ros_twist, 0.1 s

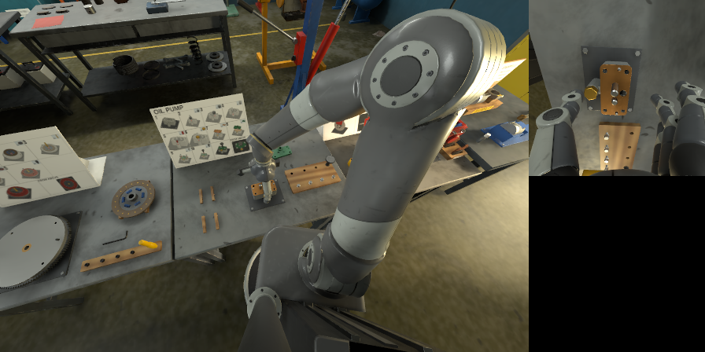R 368 221 92, -1 0 -100, 92 40 -1, 120, tips 0 -71 181, 30 103 172, 0 72 183, -30 98 176. Base. Head 8 60. Camera 6 166 791, 50 7 -87, 14 -99 0

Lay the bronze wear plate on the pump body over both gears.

twist: {linear: {x: 0.000, y: 0.000, z: 0.000}, angular: {x: 0.00, y: 0.00, z: 0.00}}
gripper: {position: 0.152}
thumb: {thumb_x: 0.000, thumb_y: 0.000, thumb_z: 0.000}
index: {index_x: 0.000, index_y: 0.000, index_z: 0.000}
middle: {middle_x: 0.000, middle_y: 0.023, middle_z: -0.005}
ring: {ring_x: 0.000, ring_y: 0.000, ring_z: 0.000}
cmd_vel: {linear: {x: 0.000, y: 0.000}, angular: {z: 0.00}}
head: {pan: 0.00, tilt: 0.00}
